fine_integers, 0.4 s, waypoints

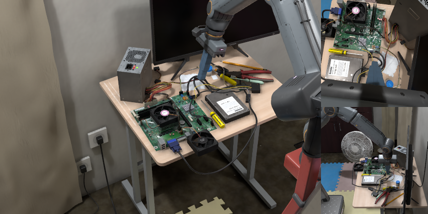R 748 -14 75, 1 26 -97, 100 -5 -1, 0. Camera -564 814 1312, 67 -33 -67, -48 -88 -4
74751,-1412,7477,-21341,-20274,-2762,0

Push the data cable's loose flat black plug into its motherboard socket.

74872,-1483,7332,-21335,-20285,-2763,135
